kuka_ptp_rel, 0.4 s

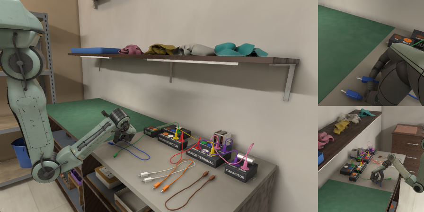R joints 18 -1 129 41 -101 -5, 474 56 14, -12 46 -88, 97 26 1, 0, tips 23 41 128, 25 67 131, 8 54 76, -14 51 67. Torso joints 501. Base. Camera -25 -810 468, 65 72 -25, 75 -66 3

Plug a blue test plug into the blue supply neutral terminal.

PTP_REL {A1 -4.64, A2 11.40, A3 0.17, A4 -11.67, A5 -0.81, A6 -6.74}
GRIP(0.0)
SET_thumb({thumb_x -0.7, thumb_y -2.2, thumb_z 1.5})
SET_index({index_x -0.8, index_y 1.8, index_z 1.8})
